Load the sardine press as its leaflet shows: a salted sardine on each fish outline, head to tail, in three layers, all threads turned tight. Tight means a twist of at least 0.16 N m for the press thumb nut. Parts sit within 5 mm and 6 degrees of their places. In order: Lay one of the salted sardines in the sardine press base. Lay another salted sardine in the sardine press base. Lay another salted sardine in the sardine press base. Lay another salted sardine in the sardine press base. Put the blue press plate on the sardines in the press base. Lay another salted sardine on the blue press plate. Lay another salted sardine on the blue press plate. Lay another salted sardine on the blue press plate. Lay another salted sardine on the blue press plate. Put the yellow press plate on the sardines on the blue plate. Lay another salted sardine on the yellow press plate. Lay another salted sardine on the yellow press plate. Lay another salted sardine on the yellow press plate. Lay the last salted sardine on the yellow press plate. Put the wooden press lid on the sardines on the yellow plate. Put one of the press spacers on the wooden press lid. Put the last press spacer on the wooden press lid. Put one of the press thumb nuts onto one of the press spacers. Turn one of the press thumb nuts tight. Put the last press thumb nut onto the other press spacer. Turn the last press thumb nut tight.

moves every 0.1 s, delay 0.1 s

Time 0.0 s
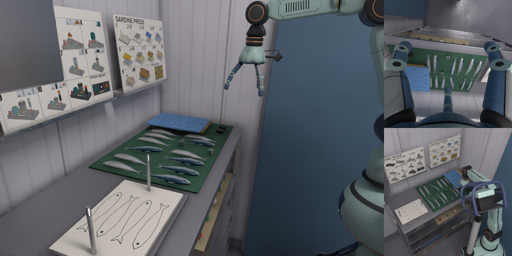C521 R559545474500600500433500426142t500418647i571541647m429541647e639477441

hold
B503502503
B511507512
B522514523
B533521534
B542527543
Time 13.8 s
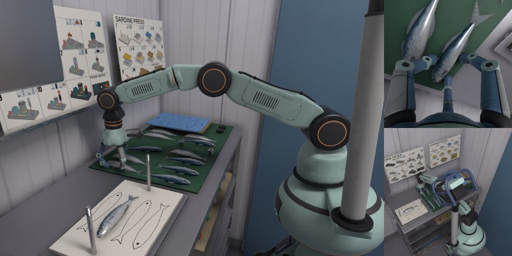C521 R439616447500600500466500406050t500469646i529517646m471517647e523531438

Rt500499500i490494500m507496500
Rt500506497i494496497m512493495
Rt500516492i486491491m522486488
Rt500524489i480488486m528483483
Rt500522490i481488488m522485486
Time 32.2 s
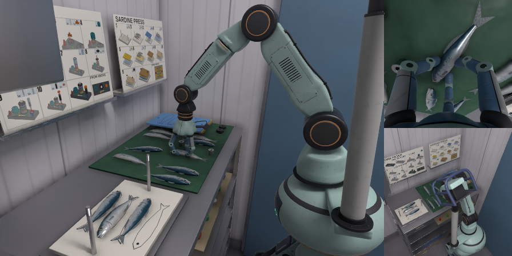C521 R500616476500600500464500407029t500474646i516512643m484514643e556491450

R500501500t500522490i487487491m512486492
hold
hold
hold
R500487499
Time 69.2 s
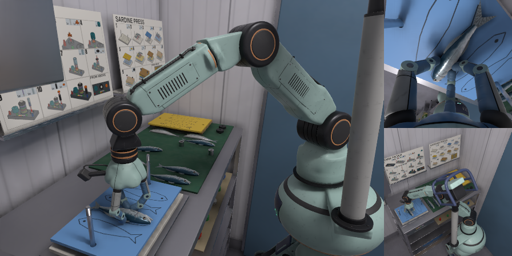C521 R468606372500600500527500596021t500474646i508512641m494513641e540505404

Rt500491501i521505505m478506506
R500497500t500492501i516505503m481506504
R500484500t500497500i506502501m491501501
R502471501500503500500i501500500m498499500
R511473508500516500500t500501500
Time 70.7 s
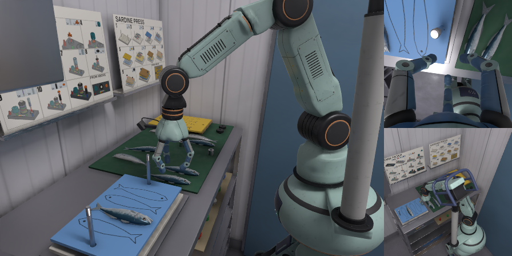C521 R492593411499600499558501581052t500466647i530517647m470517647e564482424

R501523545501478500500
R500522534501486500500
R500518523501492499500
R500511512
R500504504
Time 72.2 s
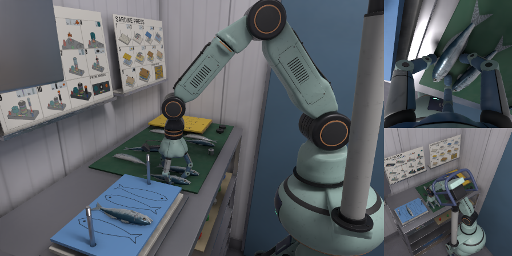C521 R492615429500600500533500595052t500466647i530517647m470517647e553490431

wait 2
Rt500512500i490494500m510494500
hold
Rt500511500i489494500m511494500
Rt500504498i497498498m507496497
Rt500512494i488492493m518489491
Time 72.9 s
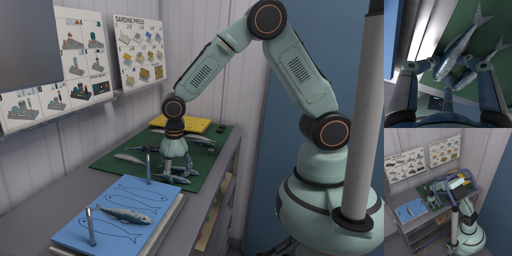C521 R493615430501600500533500595041t500474648i523514647m472516648e553490431

R499504500t500520489i479487486m528483484
Rt500523489i478485487m526482485
Rt500523489i480486487m520484488
Ri485486490m512485492
hold
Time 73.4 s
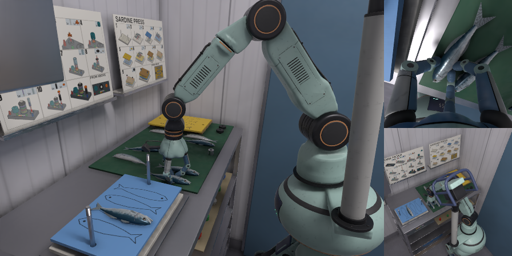C521 R492616429500600500533500595021t500476646i509513641m492514640e552490431

hold
hold
R500487500
R501471498501501501500
R504457490500504502500t500517494i496490496m502490497
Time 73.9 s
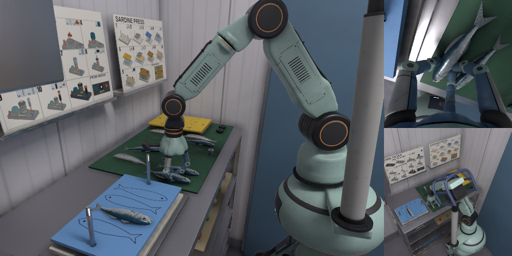C521 R492612429500600500533500594020t500476646i508513641m493513641e554489431

R507449481500506503500t500516494i497490497m501490498
R507444475500502505500t500517493i496489495m502489496
R506445470500495507500t500519492i494488494m505488495
R504454466501486505500t500521490i492487492m507487493
R502465464503477503500i491487492
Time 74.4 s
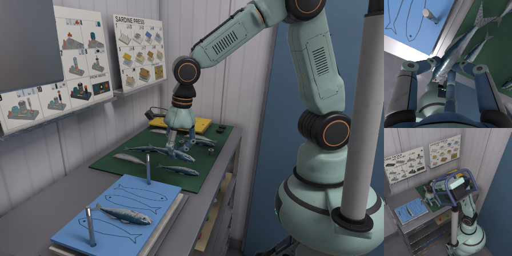C521 R495584417490599500532503595020t500476646i507513642m493513641e574477428

R495479466505467502500i492487492
R487493470505462500500
R477515471505467496500
R470534472504480493500
R468542478500502493500
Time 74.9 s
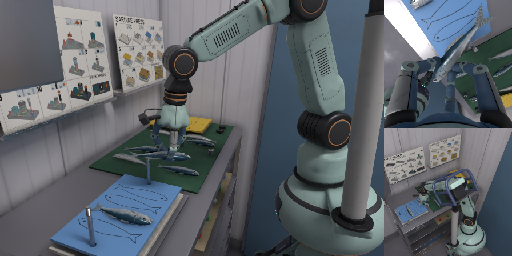C521 R489581399491600503475495597020t500476646i507513642m493513641e572478423

R471540487497522496500
R480530496497532498500
R488519503497534499500
R494510505497529499500
R497506505498521500500
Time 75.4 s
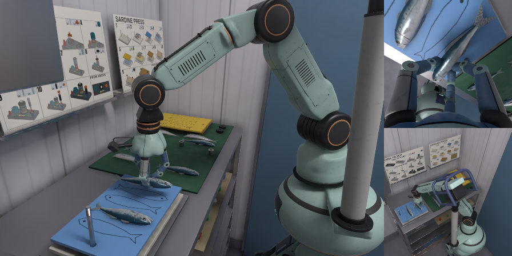C521 R478597395500600501517499599020t500476646i507513642m493513641e551491416

R498503503499512500500
Rt500518493i495489495m504489496
Rt500514494i499491497m499491498
hold
R500501500
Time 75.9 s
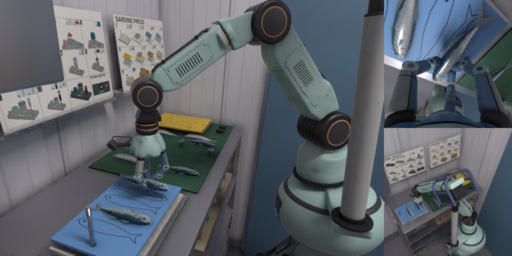C521 R477598396500600500531500595020t500475646i507513642m493513641e550492417

R499508499500497500500
R498515498500495500500
R498515499500496500500
R499512500t500516494i498491497m501491498
R500506500
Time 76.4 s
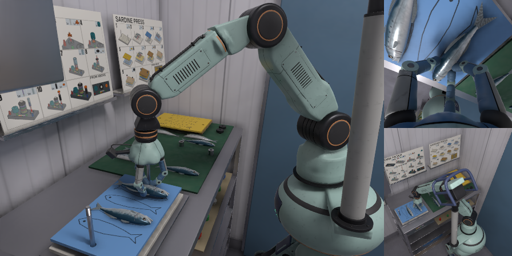C521 R476604395500600500526500597020t500475646i507513641m493513641e548495416

hold
hold
R500502500t500515494i498492497m501493498
R500503500t500509496i503495500m496496501
R500502500t500499499i513501504m487501504
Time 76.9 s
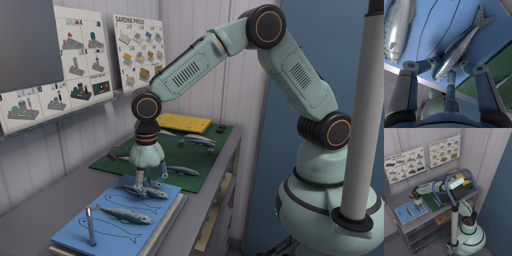C521 R476605395500600500526500597021t500476646i508513642m493514641e547495416

Rt500492500i520505505m480505505
Rt500490500i521505504m479505505
R500497500t500491500i514504502m482505503
R500484500t500496500i506501500m492501501
R500471500500496501500t500500501i502500500m498499500
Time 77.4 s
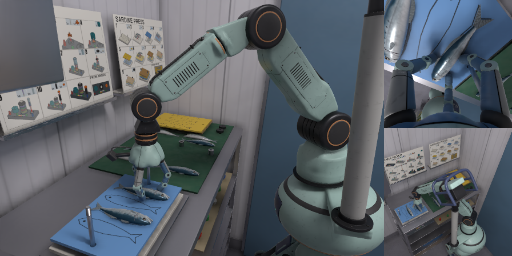C521 R476604395500600500526500596053t500465646i529517646m470519646e547495416

R503472502500482502500t500501500
R506482504501468502500t500501500
R508493504502461500500m501499500
R510499504502458499500
R511501504501457499500
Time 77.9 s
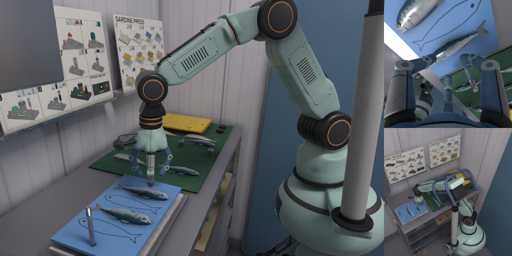C521 R479594397498600501477499597053t500466646i530517646m470517646e553490418

R513500505501456499500
R514498508502458499500
R514497511502459499500
R516498516501458499500
R519499522501460500500
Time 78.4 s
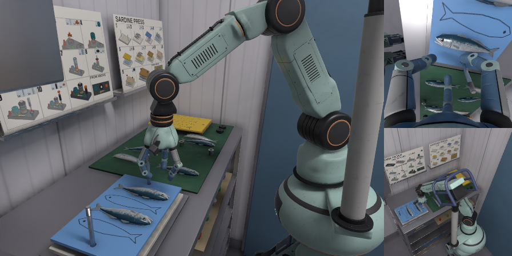C521 R486594401499600502414498551052t500466646i530517646m470517646e558486420

R523503535501472500500
R525506546
R521509546500513499500
R514510540499534500500
R509509532499544500500
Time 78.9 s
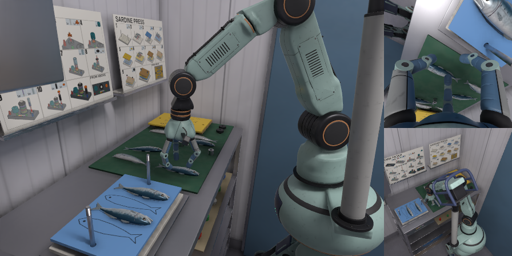C521 R498597422498600501407498536052t500466646i530517646m470517646e567481428

R505508524500545499500
R503507521500545499500
R502506521499545500500
R502506520499544501500
R502506519500543500500
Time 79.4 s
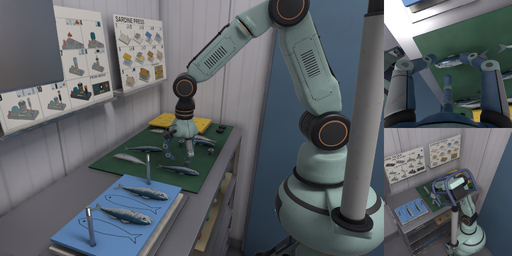C521 R500600434499600500457499590052t500466646i530517646m470517646e567481432

R501506517500540500500
R501506515500537500500
R502505511500529500500
R502504508500522499500
R501502504500512499500
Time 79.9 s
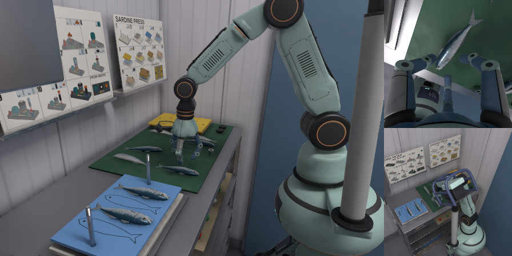C521 R501604444500600500531500595052t500466646i530517646m470517646e565482435

hold
hold
R500500500
R500502500
R499513500500499501500
R498523500500498500500
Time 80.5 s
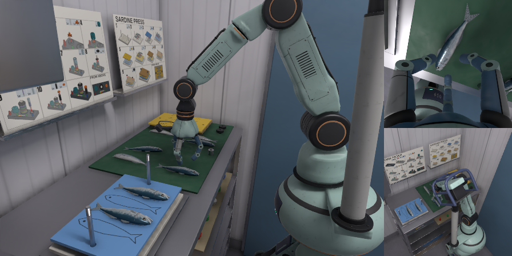C521 R501605444500600500537500593052t500466646i530517646m470517646e564482436

R498523500
R499519500
R500513500
R500509500
hold
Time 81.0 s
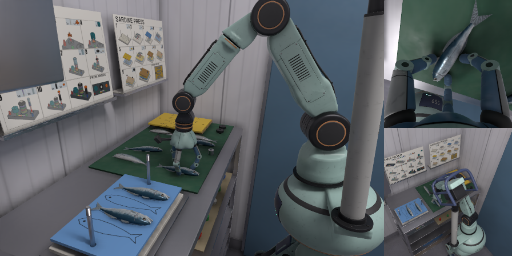C521 R500615444500600500535500593052t500466646i530517646m470517646e558487437

R500501500
hold
Ri499500500
Rt500506500i495497500m505498500
R500502500t500512500i490494500m510494500
Rt500512500
Rt500501500i492495500m511494500
Rt500507497i493496497m511493496
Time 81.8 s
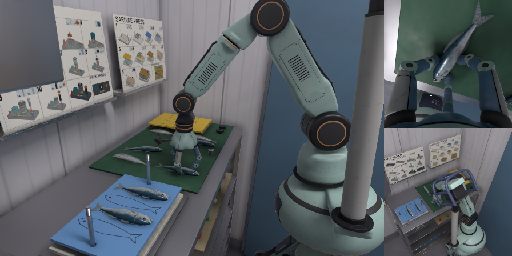C521 R501615444501600500536500593041t500473647i523513647m472516647e557487437

R499504500t500516492i484490491m521487489
Rt500524488i478487485m529483482
Ri482487488m523484486
Rt500523490i483486489m515486491
hold
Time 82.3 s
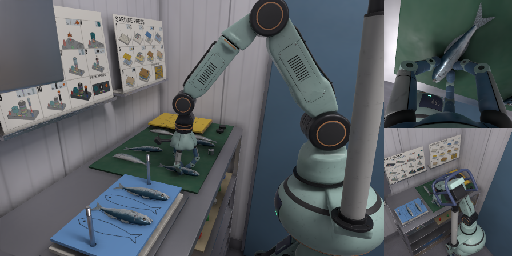C521 R500616444501600500535500594022t500475645i510512641m491513640e557487437

hold
R500488500500499500500
R497475499500496500500
R483469493500484500500t500516493i495489495m503490496
R469470487500471501500t500515494i496490496m502490497
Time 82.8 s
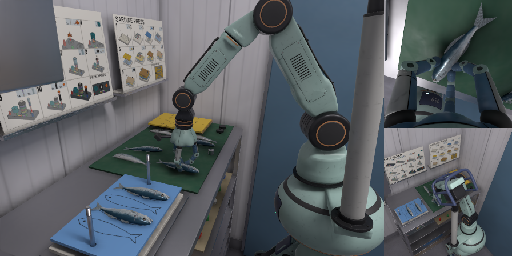C521 R500611444500600500533500594020t500475646i508512642m492513641e560485436

R462472483500463501500t500518493i494488494m504489496
R462474482499460501500t500520491i491487492m507487494
R465477482499459501500t500522490i489486490m509486492
R469482482500459501500
R471485482501458501500
